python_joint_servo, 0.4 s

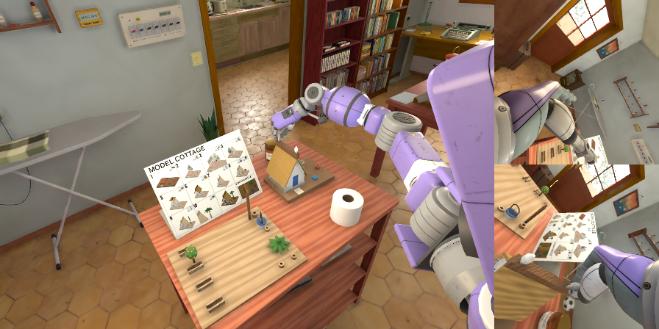R joints 128 100 -95 55 115 -58 -82, 360 -753 1028, 20 -40 -89, 93 36 4, 2, tips 16 33 124, 17 55 126, 6 45 63, -10 43 56. L joints 76 45 -11 135 63 -74 126, 480 97 1269, 29 -95 -5, -90 -29 31, 96, tips 15 12 123, 21 -106 124, 4 -106 125, -13 -107 122. Torso joints 427. Base. Camera 379 162 1597, 10 -79 -61, -100 -7 -7
right.servo_j([2.232, 1.738, -1.650, 0.969, 2.005, -1.016, -1.426])
right.gripper.move(0.002)
right.move_thumb(0.016, 0.033, 0.124)
right.move_index(0.017, 0.055, 0.126)
right.move_middle(0.006, 0.045, 0.063)
right.move_ring(-0.010, 0.043, 0.056)
left.servo_j([1.322, 0.784, -0.192, 2.349, 1.103, -1.287, 2.207])
left.gripper.move(0.096)
left.move_thumb(0.015, 0.012, 0.123)
left.move_index(0.021, -0.106, 0.124)
left.move_middle(0.004, -0.106, 0.125)
left.move_ring(-0.013, -0.107, 0.122)
torso.move(0.427)
base.move(0.000, 0.000, 0.000)

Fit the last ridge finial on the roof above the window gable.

right.servo_j([2.227, 1.740, -1.680, 0.965, 2.037, -0.992, -1.446])
right.gripper.move(0.000)
right.move_thumb(0.019, 0.045, 0.121)
right.move_index(0.018, 0.044, 0.121)
right.move_ring(-0.010, 0.043, 0.055)
left.servo_j([1.325, 0.782, -0.195, 2.348, 1.101, -1.289, 2.208])
